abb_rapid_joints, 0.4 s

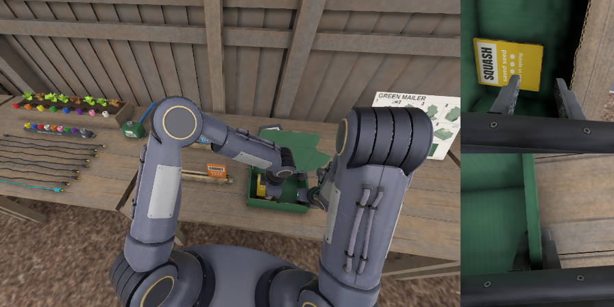R joints -30 42 -51 133 -45 -22 39, 424 -254 23, 48 0 -88, -1 -100 0, 9. L joints -27 53 24 97 -49 55 -11, 392 -96 83, 12 0 -99, -99 1 -12, 44. Torso joints 492. Base. Head 8 50. Camera 48 11 702, 64 9 -77, 14 -99 0
T_ROB_R: MoveAbsJ [-29.9,42.0,-50.5,132.6,-44.9,-21.6,39.3], vmax, fine, tool0;
T_ROB_R: g_MoveTo 8.8;
T_ROB_L: MoveAbsJ [-27.5,52.6,24.1,97.4,-48.9,54.7,-10.6], vmax, fine, tool0;
T_ROB_L: g_MoveTo 44.3;
Set_torso [492.2];
Set_base [0.0,0.0,0.0];
Set_head [7.9,50.0];

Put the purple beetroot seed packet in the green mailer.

T_ROB_R: MoveAbsJ [-30.3,44.5,-52.0,133.3,-42.3,-26.0,37.8], vmax, fine, tool0;
T_ROB_R: g_MoveTo 0.0;
T_ROB_L: MoveAbsJ [-22.0,41.9,29.6,101.4,-43.6,61.2,-16.3], vmax, fine, tool0;
Set_torso [490.6];
Set_base [0.0,-0.2,0.0];
Set_head [7.8,50.0];
